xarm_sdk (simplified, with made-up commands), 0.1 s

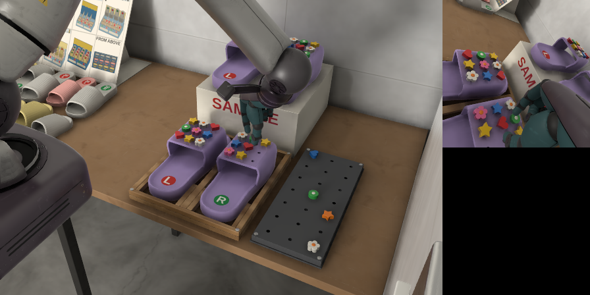R 495 -206 112, 3 2 -100, 71 70 3, 16, tips 15 25 125, 15 68 125, 6 44 74, -10 40 66, -21 39 60. Base. Camera -232 -516 656, 71 37 -59, 46 -89 0
arm.set_servo_cartesian([494.5, -206.0, 111.8, 178.1, 0.1, 134.3])
arm.set_gripper_position(142)
arm.move_thumb(14.8, 24.9, 124.6)
arm.move_index(15.1, 68.5, 125.4)
arm.move_middle(6.3, 43.5, 74.1)
arm.move_ring(-9.6, 40.4, 65.7)
arm.move_little(-21.3, 38.8, 59.8)
base.move(0.0, 0.0, 0.0)

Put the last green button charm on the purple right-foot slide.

arm.set_servo_cartesian([493.2, -269.5, 100.9, 178.1, 0.0, 124.2])
arm.move_thumb(14.6, 24.7, 124.5)
arm.move_index(15.0, 68.4, 125.4)
arm.move_middle(6.2, 43.8, 73.5)
arm.move_ring(-9.7, 40.4, 65.5)
arm.move_little(-20.8, 38.9, 59.5)
base.move(0.1, 0.2, 0.0)
